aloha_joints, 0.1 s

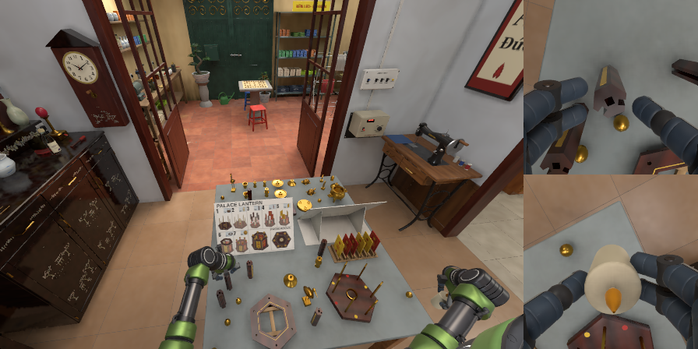R joints 63 16 85 21 -66 132, 357 -712 1023, -6 -16 -98, -94 35 0, 30, tips 0 -24 145, 12 23 146, -12 23 146. L joints -8 10 80 36 -70 100, 576 95 945, 17 4 -99, 22 -98 0, 34, tips 0 25 145, 12 -26 146, -12 -26 146. Torso joints 822. Base. Head -6 38. Camera 119 -12 1841, 78 -9 -61, -11 -99 0
[-0.142, 0.176, 1.399, 0.635, -1.213, 1.754, 0.27, 0.000, 0.025, 0.145, 0.012, -0.026, 0.146, -0.012, -0.026, 0.146, 1.092, 0.281, 1.486, 0.369, -1.151, 2.302, 0.24, 0.000, -0.024, 0.145, 0.012, 0.023, 0.146, -0.012, 0.023, 0.146, 0.822, 0.000, 0.000, 0.000, -0.110, 0.660]

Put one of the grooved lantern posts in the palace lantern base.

[-0.141, 0.185, 1.329, 0.651, -1.166, 1.710, 0.21, 0.000, 0.023, 0.144, 0.012, -0.023, 0.146, -0.012, -0.023, 0.146, 1.092, 0.281, 1.487, 0.370, -1.152, 2.302, 0.12, 0.000, -0.012, 0.141, 0.012, 0.014, 0.143, -0.012, 0.013, 0.143, 0.822, 0.000, 0.000, 0.000, -0.110, 0.660]
